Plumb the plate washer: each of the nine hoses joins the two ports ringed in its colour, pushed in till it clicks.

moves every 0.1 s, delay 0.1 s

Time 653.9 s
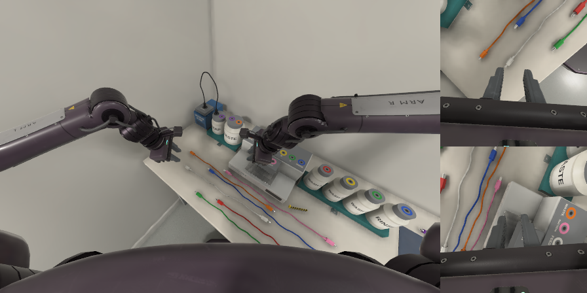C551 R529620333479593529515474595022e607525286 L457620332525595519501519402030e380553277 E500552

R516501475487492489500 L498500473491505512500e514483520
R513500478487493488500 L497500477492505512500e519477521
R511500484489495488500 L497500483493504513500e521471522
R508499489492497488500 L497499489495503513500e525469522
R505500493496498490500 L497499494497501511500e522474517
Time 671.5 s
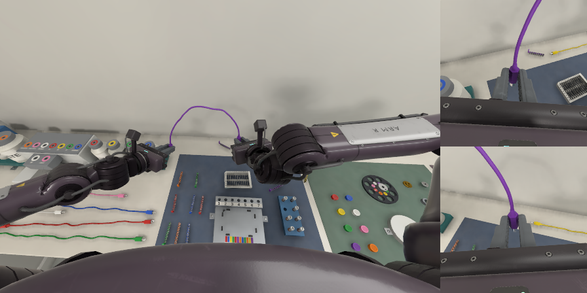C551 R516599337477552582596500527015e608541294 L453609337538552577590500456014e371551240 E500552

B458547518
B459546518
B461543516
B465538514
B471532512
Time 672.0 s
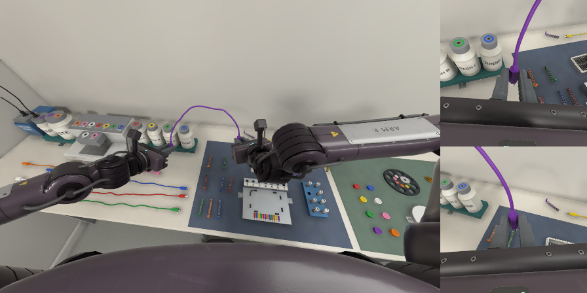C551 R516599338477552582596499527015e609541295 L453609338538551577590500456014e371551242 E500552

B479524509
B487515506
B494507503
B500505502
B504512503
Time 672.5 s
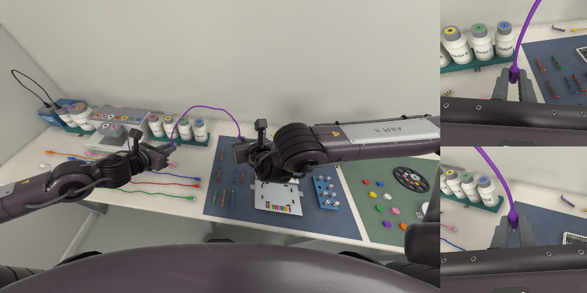C551 R517599339477552583596499527015e607541293 L454609338538551577590500456014e369551241 E500552

B506523507
B507534510
B509543513
B510550514
B511554515
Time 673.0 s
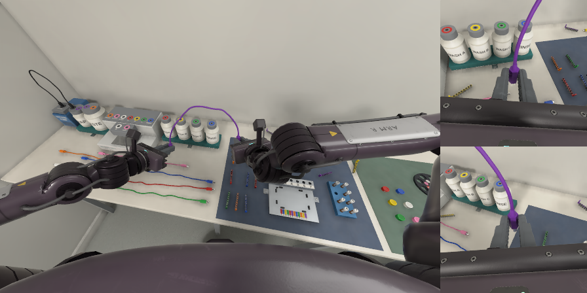C551 R515599338477552582596500527015e607541292 L452609338537552577590500456014e370551238 E500552

B512556516
B513556517
B512556517
B512553516
B511549515
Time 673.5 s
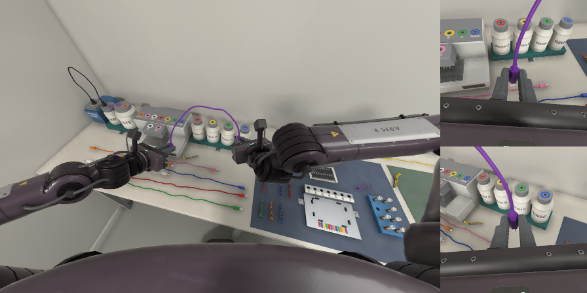C551 R516599338477552582596500527015e609541291 L453609337538552577590500456014e371551238 E500552

B509543513
B507535511
B506526508
B504516505
B502507502
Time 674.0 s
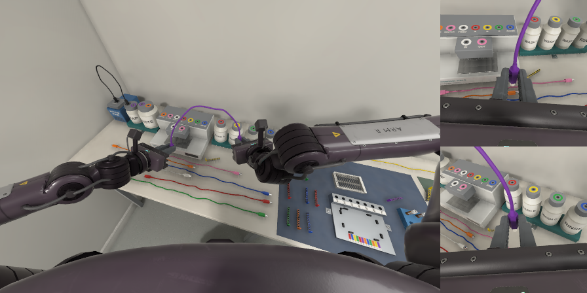C551 R517599338477552582596499527015e608541292 L454609337538552577590500456014e371551239 E500552

B502506502
B505514504
B509525507
B513535510
B517544513
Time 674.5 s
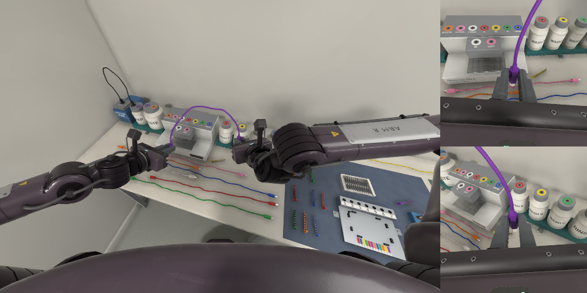C551 R515599338477551583596500527015e605541293 L452609338537552577590501456014e367551239 E500552

B519551515
B520554516
B520556516
B520556516
B520555516
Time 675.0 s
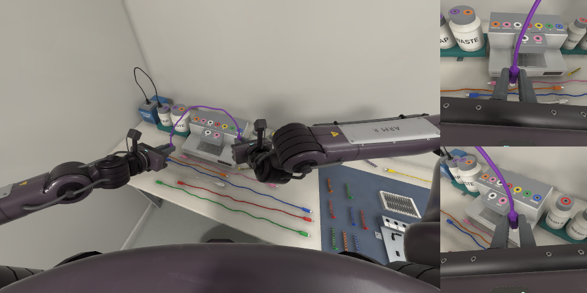C551 R516599338477552582596500527015e609541291 L453609337538552577590500456014e371551238 E500552

B519551515
B517546514
L502499499 B514538511
B511529509
B507520506
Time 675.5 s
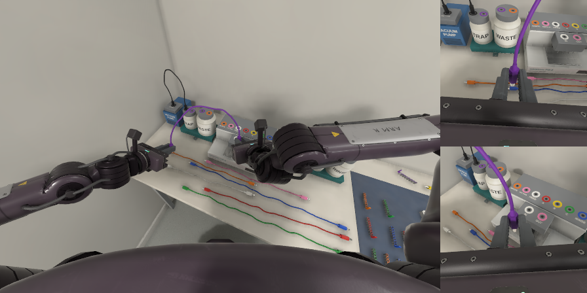C551 R517599338477552582596499527015e609541291 L454609337538552577590500456014e372551238 E500552

B503510503
R503499498
hold
hold
hold
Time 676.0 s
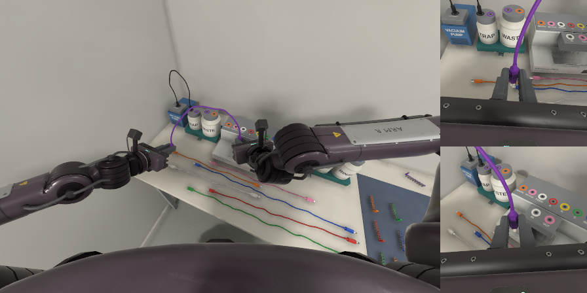C551 R516599338477552583596500527015e605541292 L453609337538552577590500456014e368551239 E500552

hold
hold
hold
hold
hold
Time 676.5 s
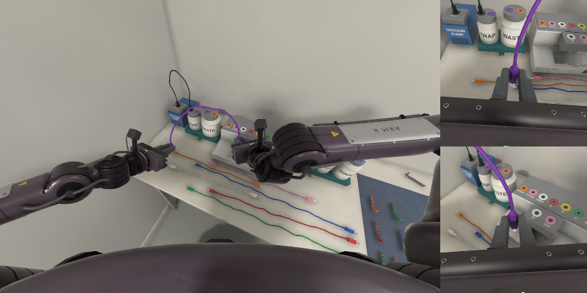C551 R516599338477552582596500527015e606541293 L453609337538552577590500456014e368551238 E500552

hold
R498500505 L502500506
R495500512 L503500515
R491501523500501500500 L505501529
R487501532e488499510 L508502540500501500500
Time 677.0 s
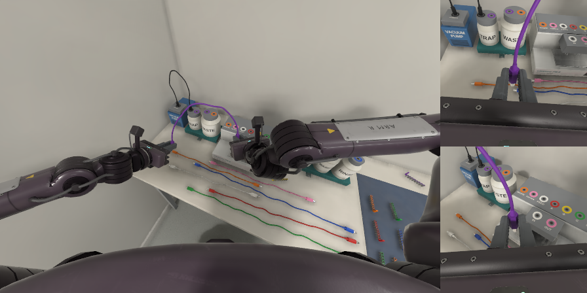C551 R514599342478552582596499527015e605541294 L453609343538552577590500456014e368551243 E500552

R485502537500501500500e485499511 L509502545
R485502538500501501500e485500512 L509501546
R485501537501501501500e483500513 L509501546500501500500
R486501537501501500500e480499514 L509501546
R485501537500501500500e478501514 L509501547
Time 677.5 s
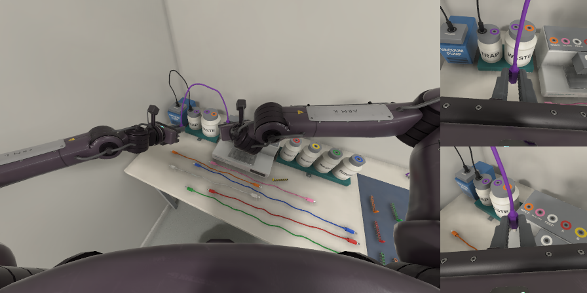C551 R506601363480552583597500524015e596541299 L458611368539552576589500454014e374552265 E500552

R485501538500501501500e478503514 L510502547501501500500
R485502538500501501500e476502513 L510502547
R485502538501501500500 L509502547
R485501538501501500500 L509501546500501500500e530502534
R486501538 L509501546e533502533
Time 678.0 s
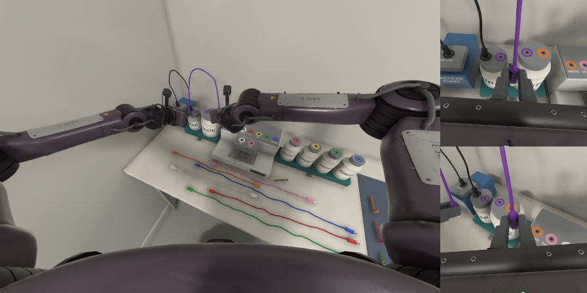C551 R498603382481552584598500522015e584542305 L462613392540551576588500453014e386554284 E500552

R486501536500502500500 L508501545e536505532
R487501533 L508502541e535507526
R490500525 L506501530e531506522
R495500515 L504500518
R498499505 L502499507501501501500
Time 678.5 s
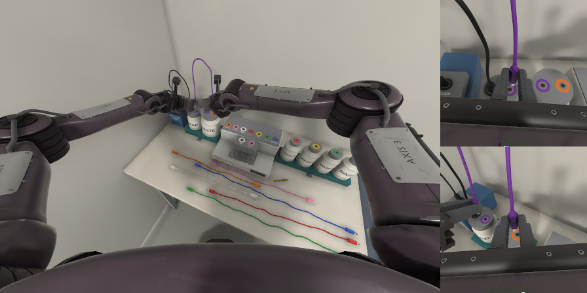C551 R490604402483552584598500520015e569545309 L467614416541552575588499452014e403555298 E500552

hold
L500499498500500500500
L500499498
hold
hold
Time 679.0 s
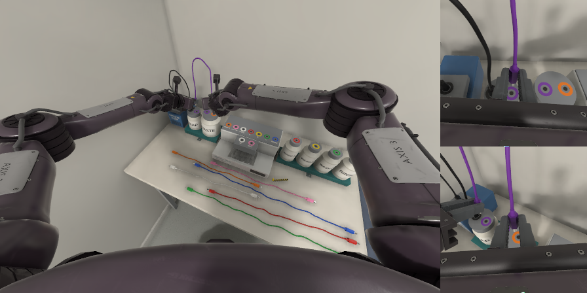C551 R490604403483552584598500520015e568545310 L467614418541551575588500452014e405556300 E500552

hold
hold
L501504498503500499500
L501510497507500497500
L500516496510500494500
L499518497512500493500
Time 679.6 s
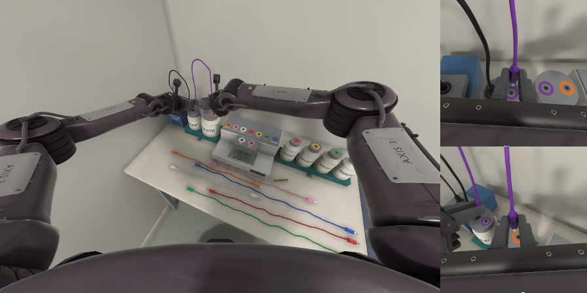C551 R490604403483552584598500520015e568545310 L467616417542547577588500452014e404559299 E500552

L499516497509500495500
L501512496505500497500
L502509497
L501509498
L500508498
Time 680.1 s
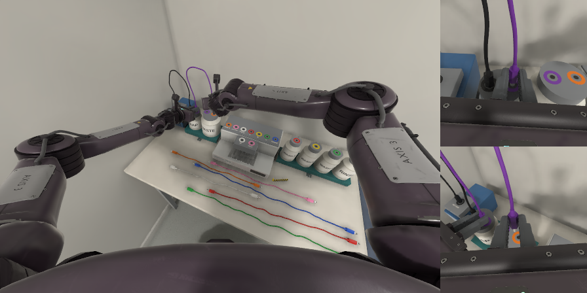C551 R490604403483552584598500520015e568545310 L466625416546533583588500452014e404569296 E500552

L500509498499500501500
hold
hold
L501508499
hold
